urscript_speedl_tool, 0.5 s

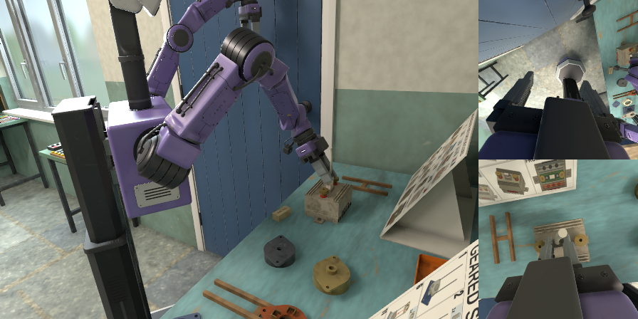R 235 428 871, 46 83 -33, -58 0 -82, 22. L 41 41 1317, 0 100 0, 34 0 -94, 94. Base. Camera 543, -3 37 93, 100 8 0

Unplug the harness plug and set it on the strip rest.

speedl(in_tool([0.020, -0.092, -0.075, 0.25, 0.00, -0.34]), a=5) # right
rq_move(254) # right
speedl(in_tool([0.000, 0.000, 0.000, 0.00, 0.00, 0.00]), a=5) # left
rq_move(0) # left
set_base([0.000, 0.000, 0.000])
